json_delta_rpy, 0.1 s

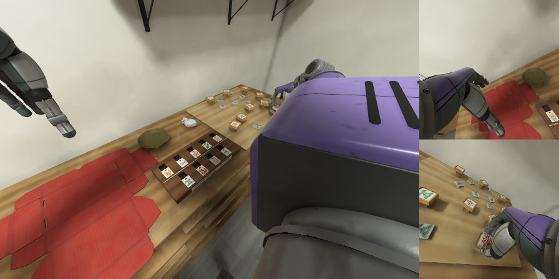R 270 -779 875, -1 0 -100, 88 -48 -1, 29, tips 15 24 124, 24 67 125, 7 67 125, -10 42 56. L 480 -64 1109, 0 0 -100, -100 0 0, 96, tips 15 12 123, 21 -106 124, 4 -106 125, -13 -107 122. Base. Head -52 43. Camera 158 -66 1240, 44 -58 -68, -79 -61 0

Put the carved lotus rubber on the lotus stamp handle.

{"right": {"position": {"x": -0.4, "y": 0.2, "z": -1.7}, "grip": 0.15}}
